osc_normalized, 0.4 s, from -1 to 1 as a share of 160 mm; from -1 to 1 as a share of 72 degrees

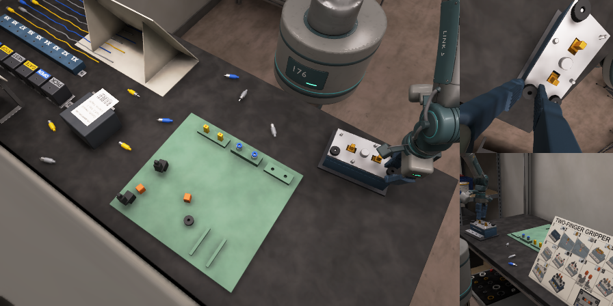R 436 345 92, -14 -3 -99, -93 -34 15, 23. Base. Camera 948 195 810, -41 -27 -87, -53 85 -1

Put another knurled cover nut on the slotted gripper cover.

[0.000, -0.003, -0.032, 0.000, 0.000, 0.000, 0.99, 0.000, 0.000, 0.000]
